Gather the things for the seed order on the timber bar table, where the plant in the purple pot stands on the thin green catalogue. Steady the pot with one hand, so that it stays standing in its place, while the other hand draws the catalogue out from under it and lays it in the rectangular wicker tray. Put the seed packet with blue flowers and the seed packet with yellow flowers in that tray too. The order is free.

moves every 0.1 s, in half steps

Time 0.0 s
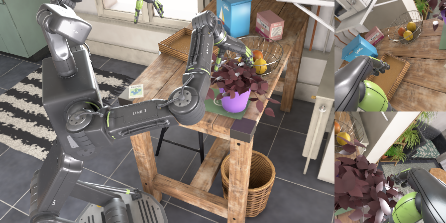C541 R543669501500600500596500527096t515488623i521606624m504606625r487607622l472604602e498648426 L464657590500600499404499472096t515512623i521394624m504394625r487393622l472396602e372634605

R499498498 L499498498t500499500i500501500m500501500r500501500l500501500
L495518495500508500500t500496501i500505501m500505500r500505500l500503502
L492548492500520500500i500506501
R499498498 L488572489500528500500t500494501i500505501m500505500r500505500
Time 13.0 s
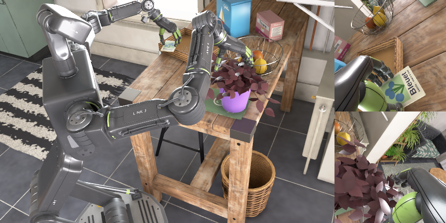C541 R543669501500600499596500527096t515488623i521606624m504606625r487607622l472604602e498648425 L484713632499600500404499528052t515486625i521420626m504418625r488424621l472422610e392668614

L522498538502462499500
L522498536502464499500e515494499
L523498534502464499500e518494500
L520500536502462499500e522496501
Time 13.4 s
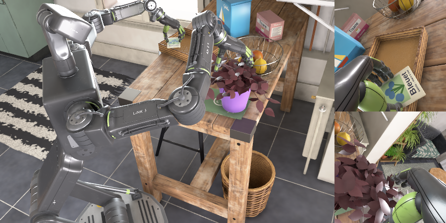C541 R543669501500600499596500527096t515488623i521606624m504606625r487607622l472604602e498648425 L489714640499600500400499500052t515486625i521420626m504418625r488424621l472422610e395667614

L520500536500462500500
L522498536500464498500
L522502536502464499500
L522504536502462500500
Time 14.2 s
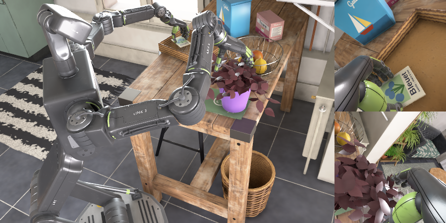C541 R543669501500600499596500527096t515488623i521606624m504606625r487607622l472604602e498648425 L498722655500600500412500453052t515486625i521420626m504418625r488424621l472422610e407669613

L499552498
L499538496500498498500
L499520496500498498500
Lt501493499i500505499m500504500r500501500l500501500
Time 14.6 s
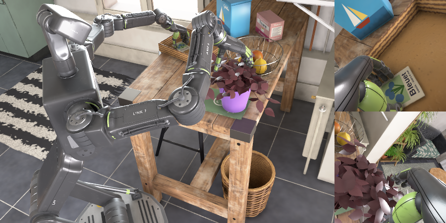C541 R542669501500600500596500527096t515488623i521606624m504606625r487607622l472604602e498648425 L498730655500600500414500449051t514486624i521421626m504418625r488424621l472422610e408672612

L497506497l500502500
hold
L499498498
L499498498
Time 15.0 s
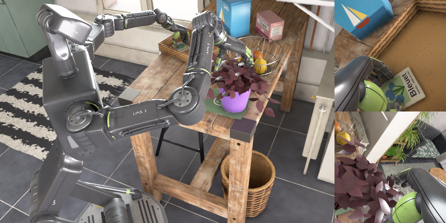C541 R543669501500600499596500527096t515488623i521606624m504606625r487607622l472604602e498648426 L499730655500600500414500450044t515481624i521423625m504421625r488425621l472424610e408672612

Lr500501500
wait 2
L499496498
Lm500501500
hold
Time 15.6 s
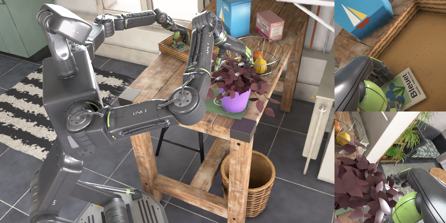C541 R543669501500600499596500527096t515488623i521606624m504606625r487607622l472604602e498648425 L499730655500600500414500450041t515480624i521424625m504422625r488426621l472424610e408672612

hold
Li500501500
Lt500505501i500496501m500496500r500496501l500496500
Lt500514501i500488501m500490500r500487501l500487500
Lt500519500i500483500m500485500r500482500l500485499
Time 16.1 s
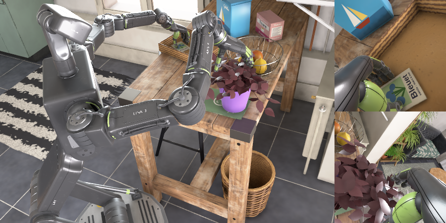C541 R543669501500600499596500527096t515488623i521606624m504606625r487607622l472604602e498648425 L499730655500600500414500450055t515487625i521418626m504416625r488418623l472415610e408672612

Lt500518500i500486500l501489498
Lr500492499l500493498
Lt500504500
hold
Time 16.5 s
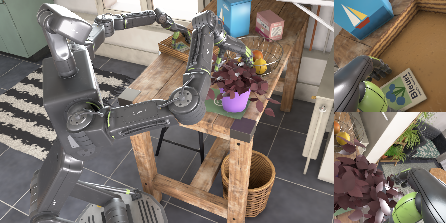C541 R543669501500600499596500527096t515488623i521606624m504606625r487607622l472604602e498648425 L499730655500600500414500450079t515501624i521407626m504407625r488407622l472407608e408672612

Lt500499500r500499500
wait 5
L499494496
hold
hold
hold
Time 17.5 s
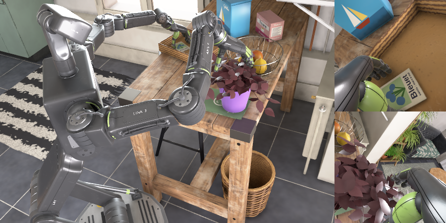C541 R543669501500600499596500527096t515488623i521606624m504606625r487607622l472604602e498648425 L499730655500600500414500450078t515500624i521407626m504407625r488406622l472405607e408672612

L495466497t500505500i500495500m500495500r500495500l500496498
L493434494
L491418477500508500500
L492424457500518500500m500498500
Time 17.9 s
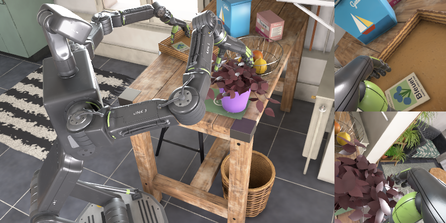C541 R543669501500600499596500527096t515488623i521606624m504606625r487607622l472604602e498648425 L498718653500600501412500452087t515505624i521402626m504402625r487402622l472402605e405669613

L489450440500526500500
L488482427500532502500l500501500
L487496423500536502500
L488498421498538500500l500499500
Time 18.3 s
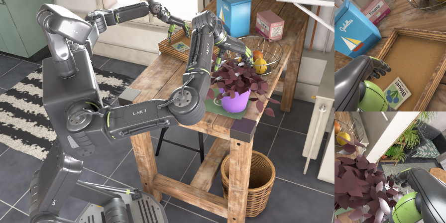C541 R543669501500600499596500527096t515488623i521606624m504606625r487607622l472604602e498648425 L495712639500600501404500473088t515505624i521401626m504402625r487401622l472402605e398667614

L488498421498536500500
L488498421498536500500
L488498421498536501500
L489498423500536502500e494496501
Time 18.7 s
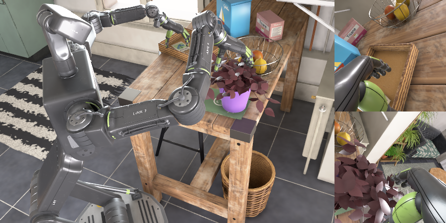C541 R543669501500600499596500527096t515488623i521606624m504606625r487607622l472604602e498648425 L493712621500600501400500501088t515505624i521401626m504402625r487401622l472401605e394668614

L489498423500536500500e497494503
L488498421498536500500
L488498421498536501500
L487496423500536502500
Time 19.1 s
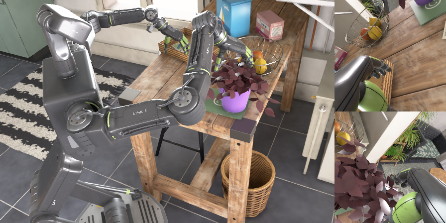C541 R543669501500600499596500527096t515488623i521606624m504606625r487607622l472604602e498648425 L490712607500600501403500525088t515505624i521401626m504402625r487401622l472401605e392667614

L490500422500536500500
L493504418498536500500
L497512417498536501500
L501518416500536502500
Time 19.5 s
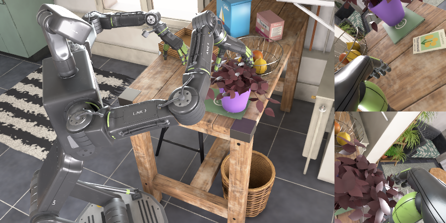C541 R543669501500600499596500527096t515488623i521606624m504606625r487607622l472604602e498648426 L488714587500600500416500554088t515505624i521401626m504402625r487401622l472401605e396669614

L502522414500536500500
L504522415500534500500e542502496
L504522415500534500500
L504522415498536500500
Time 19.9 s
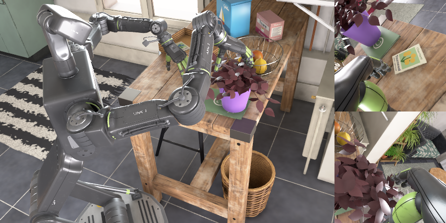C541 R543669501500600499596500527096t515488623i521606624m504606625r487607622l472604602e498648426 L489719569500600501434499575088t515505624i521401626m504402625r487401622l472401605e405670613

L501522418498534500500
L502518429500530500500
L500510457500518500500
hold
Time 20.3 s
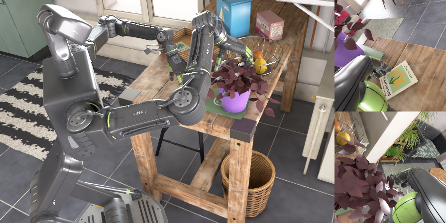C541 R543669501500600499596500527096t515488623i521606624m504606625r487607622l472604602e498648426 L490724555499600500451499587088t515505624i521401626m504402625r487401622l472401605e414673611

hold
hold
hold
L500498498
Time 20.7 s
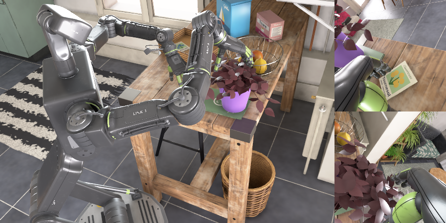C541 R543669501500600499596500527096t515488623i521606624m504606625r487607622l472604602e498648426 L490724555500600500451500587088t515505624i521401626m504402625r487401622l472401605e414673611

hold
L500500498
hold
L500498498
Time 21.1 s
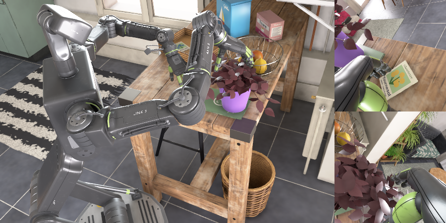C541 R543669501500600499596500527096t515488623i521606624m504606625r487607622l472604602e498648426 L490724555500600500451500587088t515505624i521401626m504402625r487401622l472401605e414673611

hold
hold
L506506483
L516516469502500500500
L519524461504498501500
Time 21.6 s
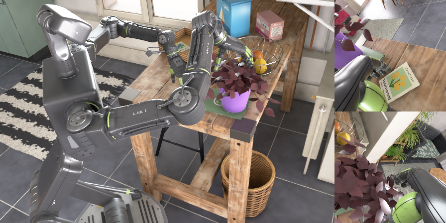C541 R543669501500600499596500527096t515488623i521606624m504606625r487607622l472604602e498648426 L492726552499600501451499587088t515505624i521402626m504402625r487401622l472401605e417674610

L519526463504498501500
L512526474
L506524485
L499514494
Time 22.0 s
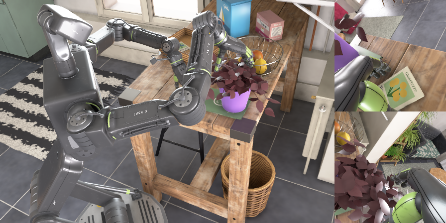C541 R543669501500600499596500527096t515488623i521606624m504606625r487607622l472604602e498648426 L495732546499600502450497587088t515505624i521402626m504402625r487401622l472401605e423676607

hold
hold
hold
Lt500494500i500505500m500507501r500506500l501505502
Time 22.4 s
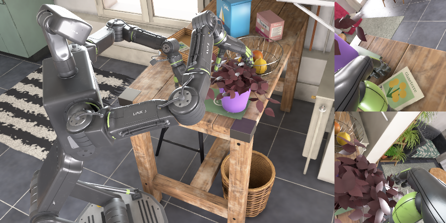C541 R543669501500600499596500527096t515488623i521606624m504606625r487607622l472604602e498648426 L495732546499600502450498587088t515505624i521402626m504402625r487401622l472401605e422677607

Lt500488500i500511500m500513501r500512500l501510504
Lt500488500r500512500
Lt500488500i500510500m500512500r500512500l500509502
Lt500488500i500510500m500512500r500512500l500514501
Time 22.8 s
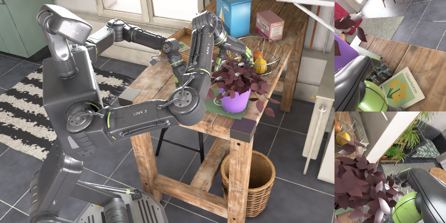C541 R543669501500600500596500527096t515488623i521606624m504606625r487607622l472604602e498648426 L495732546500600501450499587067t515494624i521412626m504411625r488413622l473410609e422677607

Lt500489500i500510500m500512500r500511500
Lt500496500i500510500m500499500r500505500l500504500
L498502501t500498500i500499500m500500499r500499500l500498500
Lt500493499i500500499m500500499
Lm500502500
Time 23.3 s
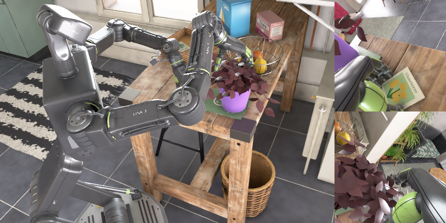C541 R543669501500600499596500527096t515488623i521606624m504606625r487607622l472604602e498648426 L495732546499600502450498587056t515488624i521417625m504417625r488422622l473419610e423677607

L498500500t500493499i499503499m500503500r500501500l500501500
Lt500493500i499504500m500504500l500502500
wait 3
L496502499t500492499r500501500
hold
hold
R508492467506498501500 L496494501
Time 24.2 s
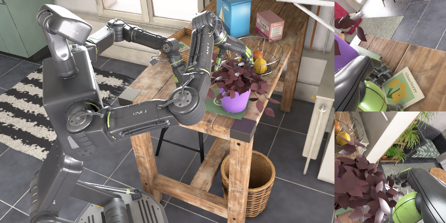C541 R543669501500600499596500527096t515488623i521606624m504606625r487607622l472604602e498648426 L495732546499600502450498587055t515488624i521418625m504418625r488423622l473421610e423676607

R519486435512498503500 L495488503
R526482416518498504500 L495482505
R527482410518496504500 L491476510500498500500
R530480408518496504500e484516426 L481462528500490500500
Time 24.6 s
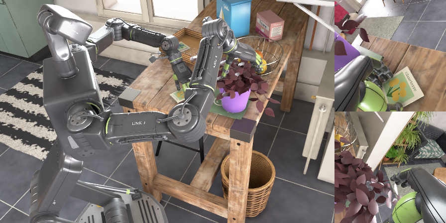C541 R547666488498600509596500529096t515488623i521606624m504606625r487607622l472604602e497652410 L495730548499600502450498587052t515486624i520420625m504417625r488424622l473421610e421675608

R529484412519496505500e482518430 L471450546498480500500
R529494421525494506500e480528436 L474444560499472498500
R529510429529492507500 L481450565499468498500
R526528449531492507500 L499464564498466500500
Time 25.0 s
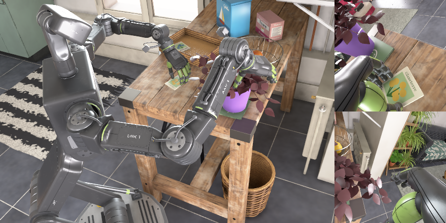C541 R555665468492596528594498534096t515488623i521606624m504606625r487607622l472604602e493658396 L489718560500600501434500575052t515486624i520420625m504417625r488424622l473421610e408671612

R524540469533494508500 L516480561500466502500
R523548479533494510500 L523488561502466500500
R521546480535492510500 L523490561500466500500
R517544481535492508500 L521490560500466500500
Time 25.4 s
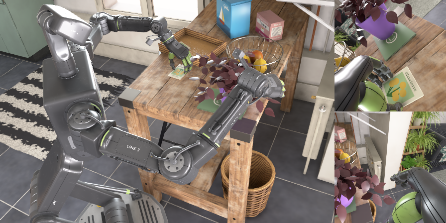C541 R559674464484586548592496538096t515488623i521606624m504606625r487607622l472604602e490669390 L493715572500600501418499558052t515486624i520420625m504417625r488424622l473421610e404669613

R517546479533494508500 L521488560502464499500
R517546481533494508500 L521488558502464499500e502488500
R519548482535492508500 L523488559500466500500
R521548482535492508500 L523488559500466500500
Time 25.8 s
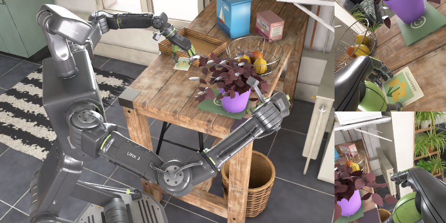C541 R564685460475567570590490542096t515488623i521606624m504606625r487607622l472604602e488680389 L499713587499600500405499530052t515486624i520420625m504417625r488424622l473421610e404668613

R520552486533494508500 L523490561500466498500
R513560497533494508500 L524490563502466499500
R508570510533492508500 L524494565502466499500
R503578523531492507500 L525498568500466500500
